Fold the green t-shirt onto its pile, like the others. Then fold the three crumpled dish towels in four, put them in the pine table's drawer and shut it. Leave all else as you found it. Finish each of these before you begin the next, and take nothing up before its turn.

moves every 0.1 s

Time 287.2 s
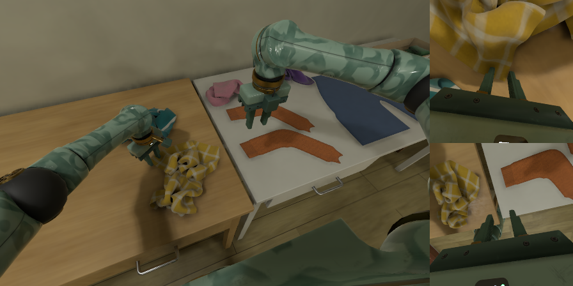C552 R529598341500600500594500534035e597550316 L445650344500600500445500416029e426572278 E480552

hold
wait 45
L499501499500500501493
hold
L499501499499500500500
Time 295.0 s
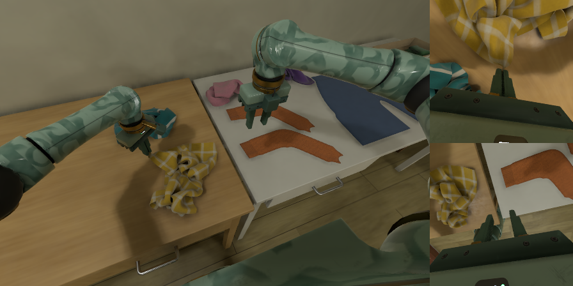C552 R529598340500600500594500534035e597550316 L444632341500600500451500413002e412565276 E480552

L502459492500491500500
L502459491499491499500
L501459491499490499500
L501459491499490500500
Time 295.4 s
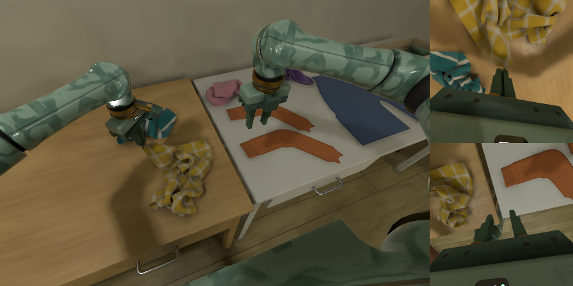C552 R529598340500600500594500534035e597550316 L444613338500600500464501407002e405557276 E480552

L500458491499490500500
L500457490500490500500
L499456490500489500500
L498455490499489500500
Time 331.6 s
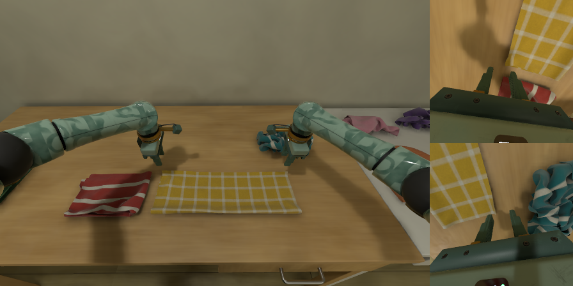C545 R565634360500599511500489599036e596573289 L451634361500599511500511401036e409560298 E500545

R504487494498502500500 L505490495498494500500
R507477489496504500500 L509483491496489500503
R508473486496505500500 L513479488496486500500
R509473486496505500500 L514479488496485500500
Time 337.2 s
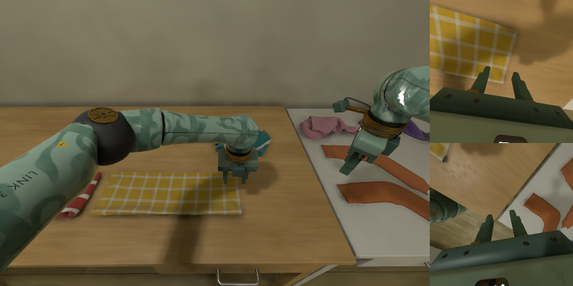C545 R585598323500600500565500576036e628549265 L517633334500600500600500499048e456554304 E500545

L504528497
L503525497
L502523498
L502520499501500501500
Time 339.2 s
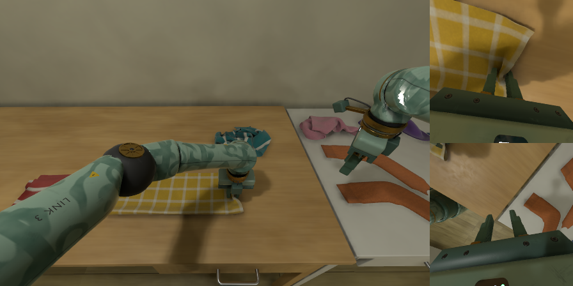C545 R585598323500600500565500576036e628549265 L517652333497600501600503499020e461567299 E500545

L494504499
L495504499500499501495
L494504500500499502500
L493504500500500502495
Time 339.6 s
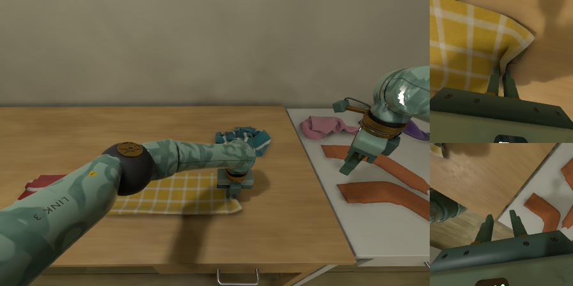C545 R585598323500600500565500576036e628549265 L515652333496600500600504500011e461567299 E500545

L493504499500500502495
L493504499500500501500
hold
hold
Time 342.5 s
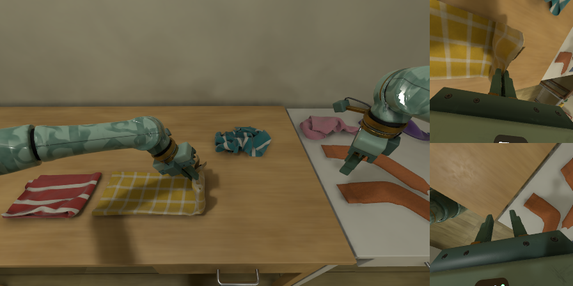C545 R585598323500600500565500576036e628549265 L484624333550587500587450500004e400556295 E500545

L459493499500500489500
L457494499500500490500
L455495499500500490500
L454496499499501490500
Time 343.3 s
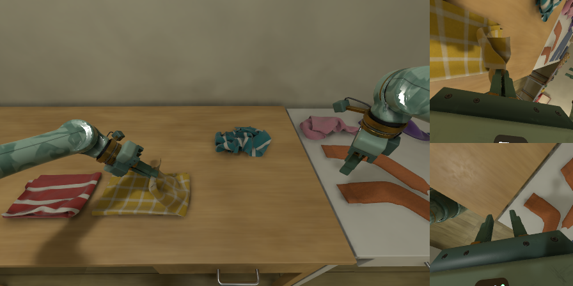C545 R585598323500600500565500576036e628549265 L456621333567574500574433500004e379560275 E500545

hold
hold
hold
L500500499
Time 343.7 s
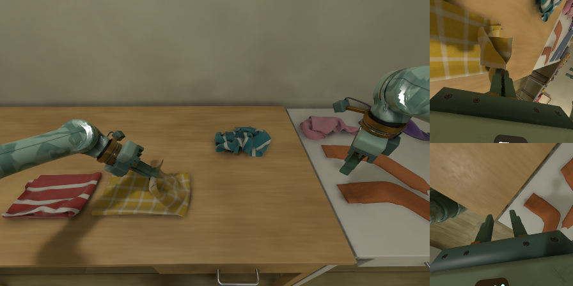C545 R585598323500600500565500576036e628549265 L456621333567574500574433500004e379560275 E500545

hold
hold
hold
hold
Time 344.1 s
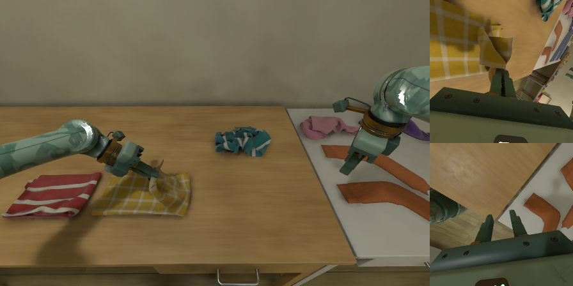C545 R585598323500600500565500576036e628549265 L456621333567574500574433500004e379560275 E500545

hold
hold
hold
hold
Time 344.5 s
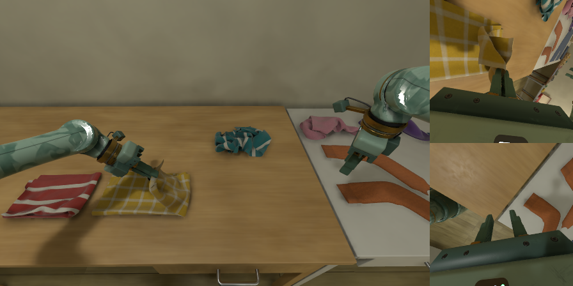C545 R585598323500600500565500576036e628549265 L456621333567574500574433500004e379560275 E500545

L481504499500500496500
L462510499500500492500
L454513499500500491500e491506483
L457513499500500492500e494505488
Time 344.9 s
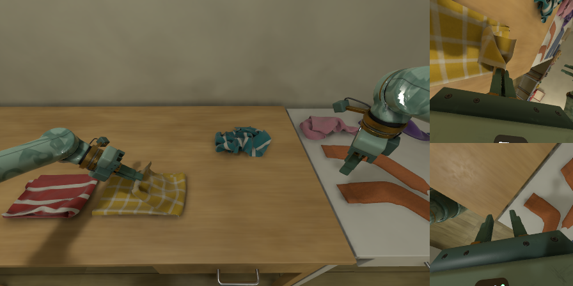C545 R585598323500600500565500576036e628549265 L443624333573568500568427500004e376562270 E500545

L461513499500500495500
L465515500500500497500
L468515500e502513495
L471517499500500502500e504515495
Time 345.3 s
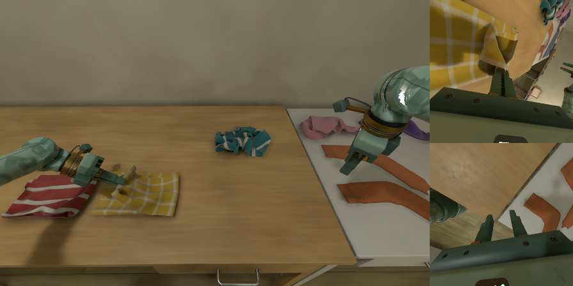C545 R585598323500600500565500576036e628549265 L426631333577564500564423500004e376566267 E500545

L473518499500500504500e504511498
L474518499500500505500e504508500
L476519499500500507500e504509500
L478519500500500509500
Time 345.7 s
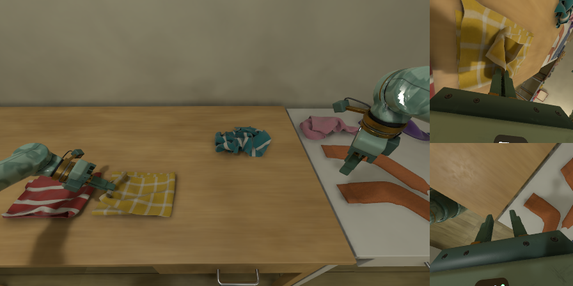C545 R585598323500600500565500576036e628549265 L415640333571570500570429500004e377571267 E500545

L480520499500500511500
L483519500500500511500
L490512500500500508500
hold
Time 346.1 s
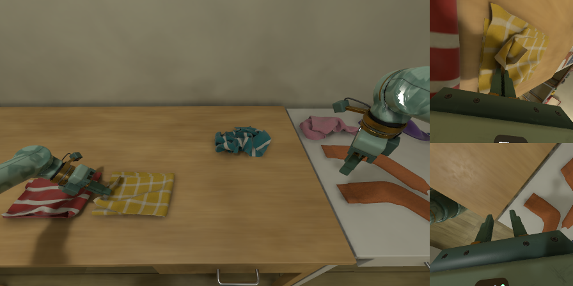C545 R585598323500600500565500576036e628549265 L410646333562579500579438500003e379572268 E500545

hold
hold
hold
L499501500500500506507
L497501500500500511515
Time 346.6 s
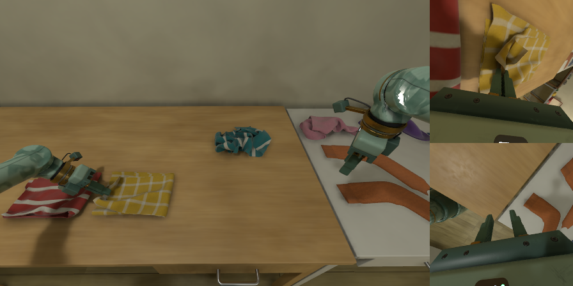C545 R585598323500600500565500576036e628549265 L409646333559581500581441500003e378571268 E500545

L496501500500500514500
L495500500500500514505
L495500500500500514500
L495501499500500514500
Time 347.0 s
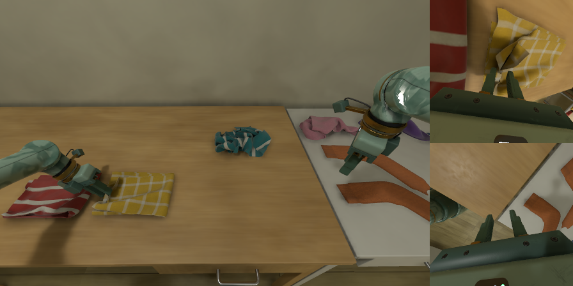C545 R585598323500600500565500576036e628549265 L408647333542591500591458499023e376567267 E500545

L494501499500500515500
L492501500500500516500
L490503500500500516500
L488503501500500516503
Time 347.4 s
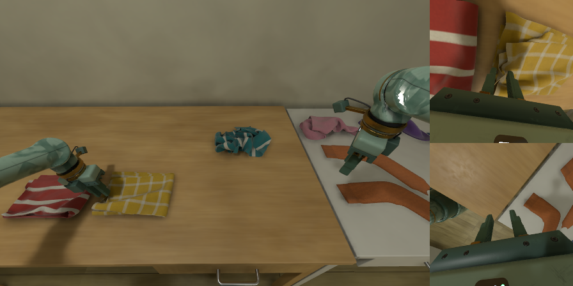C545 R585598323500600500565500576036e628549265 L405648333523597500597477499023e376565269 E500545

L487503502500500516500
L487502502500500515500
L490501501500500511500
L493499500500500507500
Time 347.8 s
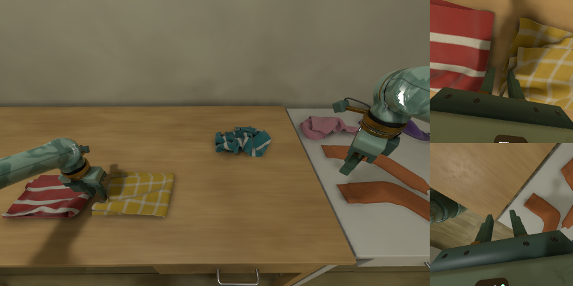C545 R585598323500600500565500576036e628549265 L399649334500600500600500499026e377565271 E500545

L496491500
L498483499
L499474499
L500470500
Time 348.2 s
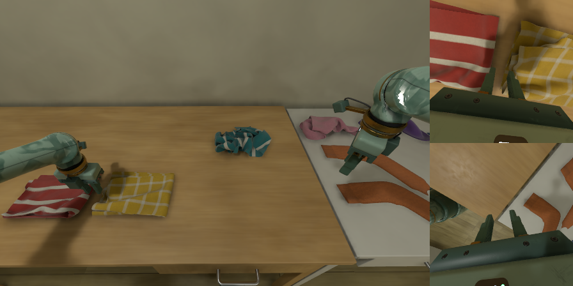C545 R585598323500600500565500576036e628549265 L398642334497600501600503499026e376562270 E500545

L500479500
hold
hold
hold
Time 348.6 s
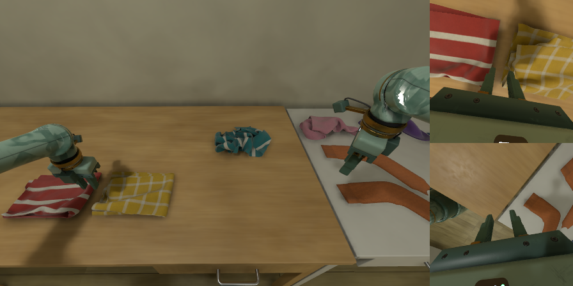C545 R585598323500600500565500576036e628549265 L398637334497600501600503499026e375559269 E500545

L501502500499500492503
L501504501499500485505
L500506501500500482500
L501505502501500481500
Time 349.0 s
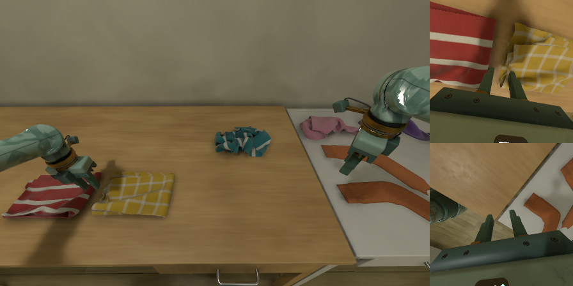C545 R585598323500600500565500576036e628549265 L398639335511599499599489499031e374561268 E500545

L502505502501500481500
L503505502501500481504
L503505501500500482500
L503505501500500483500e506508505
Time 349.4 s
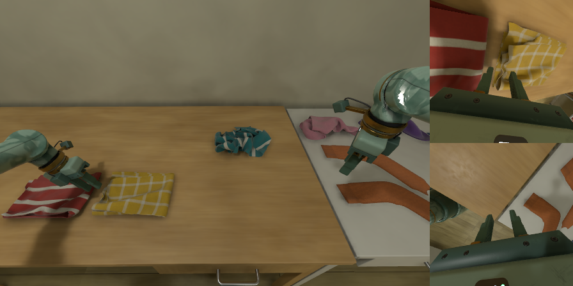C545 R585598323500600500565500576036e628549265 L399641336541591499591459499035e376565268 E500545

L503506501501500486500
L502505501501499489500
L504506500500500492500
L504507499500500494500
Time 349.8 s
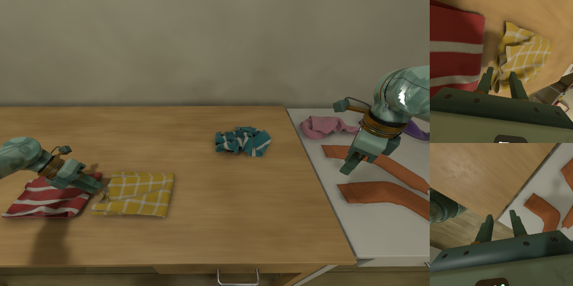C545 R585598323500600500565500576036e628549265 L400644336556583500583444499035e378568270 E500545

L506507500500500495500
L506505500500500497500
L508503499
L510501499
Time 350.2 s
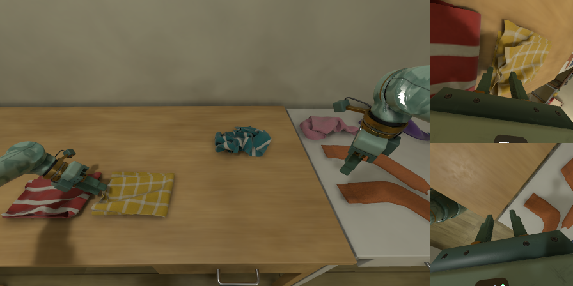C545 R585598323500600500565500576036e628549265 L403646336560580500580440499035e380571271 E500545

L512500500
L513500500
L508500500
hold
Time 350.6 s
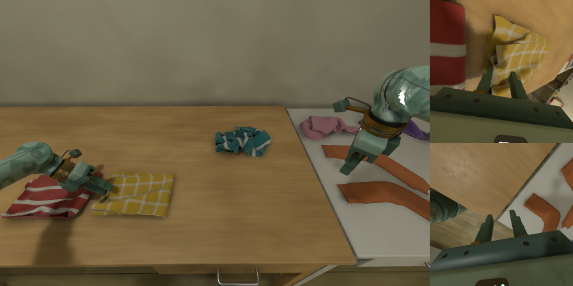C545 R585598323500600500565500576036e628549265 L408646336560580500580440499035e380571270 E500545

L500499499
hold
hold
L501502500500500507500
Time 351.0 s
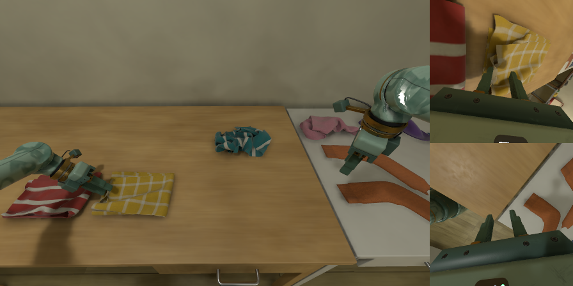C545 R585598323500600500565500576036e628549265 L408646336560580500580440499035e380571270 E500545

L501505500500500514500
L501505500500500517500
L501505500500500518497
L501504500500500516500
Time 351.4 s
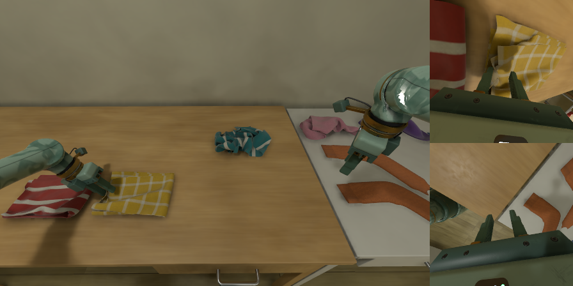C545 R585598323500600500565500576036e628549265 L408648336540592500592460499032e378568270 E500545

L502503500500499513497
L502502500500500510500
L503502500500500507492
L504501500500500504500
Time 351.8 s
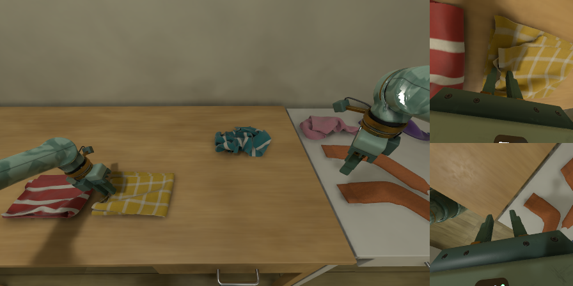C545 R585598323500600500565500576036e628549265 L409650336525597500597475500021e379566272 E500545

L504501499500500502490
L504501499500500502500
L504501499500500502496
L503501500
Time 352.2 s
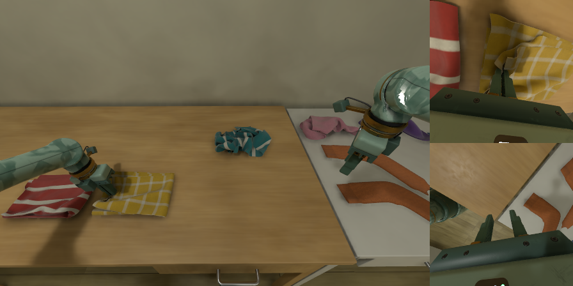C545 R585598323500600500565500576036e628549265 L411650336522598500598478500004e379566272 E500545

L503501500500500501495
hold
hold
hold
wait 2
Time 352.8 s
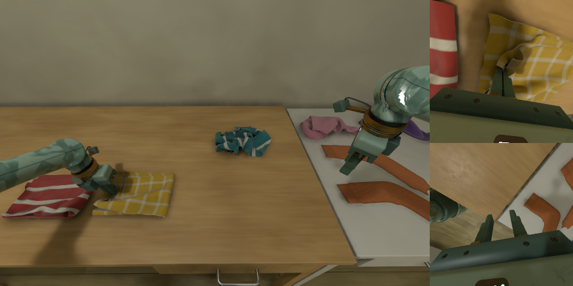C545 R585598323500600500565500576036e628549265 L412651336521598500598479500001e380566273 E500545

L502492500503500496500
L504483500506500492500
L504479500507501490500
L504479501507501489500
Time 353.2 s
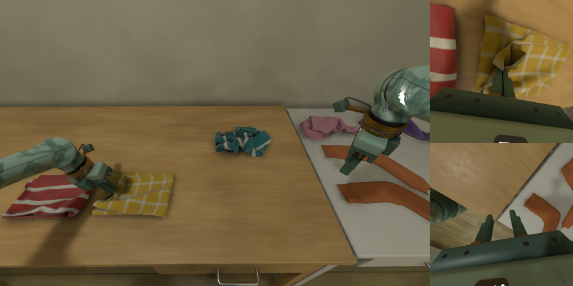C545 R585598323500600500565500576036e628549265 L413645336530595506595470497001e376565268 E500545

L504480502507501489500
L504480501507501489500
L504479501507502489500
L504480500507502490500
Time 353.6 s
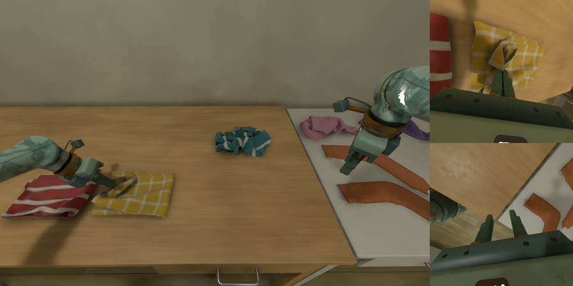C545 R585598323500600500565500576036e628549265 L415636337545588515589456492001e372562263 E500545

L502488500504501494500
L501495500
hold
hold
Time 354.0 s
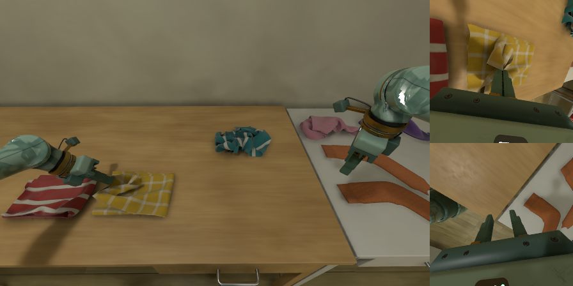C545 R585598323500600500565500576036e628549265 L415633337550585518587451489001e371562261 E500545

hold
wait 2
L500494503502501496500
L500487506503502492500
L499484507504502491500
